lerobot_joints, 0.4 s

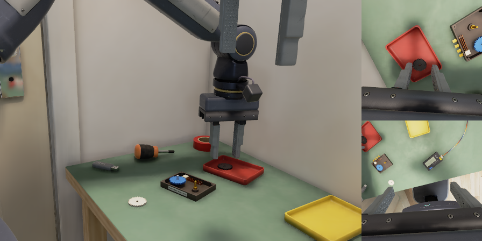R joints -47 40 -7 64 -11 89 43, 440 73 279, 0 0 -100, 0 -100 0, 110. L joints 7 43 -5 76 -20 58 -99, 559 316 42, 0 0 -100, -99 16 0, 37. Torso joints 438. Camera 186 -296 319, 39 88 -29, 92 -39 3
{"right_j1.pos": -47.2, "right_j2.pos": 40.1, "right_j3.pos": -6.7, "right_j4.pos": 64.1, "right_j5.pos": -10.6, "right_j6.pos": 89.5, "right_j7.pos": 42.9, "right_grip.pos": 100, "left_j1.pos": 7.0, "left_j2.pos": 43.4, "left_j3.pos": -4.8, "left_j4.pos": 75.9, "left_j5.pos": -19.5, "left_j6.pos": 58.5, "left_j7.pos": -99.4, "left_grip.pos": 34, "t1.pos": 438.1}

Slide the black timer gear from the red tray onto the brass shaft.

{"right_j1.pos": -47.2, "right_j2.pos": 40.1, "right_j3.pos": -6.7, "right_j4.pos": 64.1, "right_j5.pos": -10.6, "right_j6.pos": 89.5, "right_j7.pos": 42.9, "right_grip.pos": 100, "left_j1.pos": 7.0, "left_j2.pos": 43.9, "left_j3.pos": -4.9, "left_j4.pos": 75.2, "left_j5.pos": -19.4, "left_j6.pos": 58.3, "left_j7.pos": -99.1, "left_grip.pos": 34, "t1.pos": 438.1}
